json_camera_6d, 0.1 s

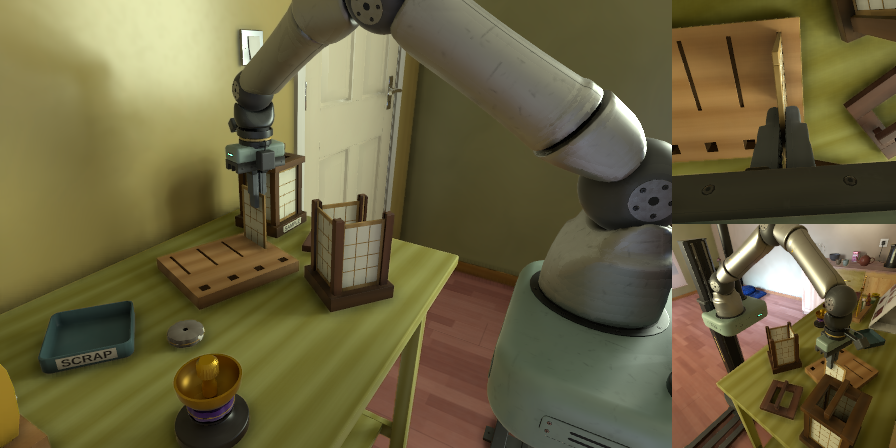R -164 -49 884, -4 92 40, 74 -24 63, 3. Base. Camera 442, 4 -92 -40
{"arm": {"position": [-0.164, -0.049, 0.884], "rotation": [-0.676, -0.318, 0.664, 0.735, -0.244, 0.632], "gripper": 0.003}, "base": [0.000, 0.000, 0.000]}

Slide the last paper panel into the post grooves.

{"arm": {"position": [-0.161, -0.081, 0.869], "rotation": [-0.673, -0.320, 0.666, 0.738, -0.243, 0.629], "gripper": 0.000}, "base": [0.000, 0.000, 0.000]}
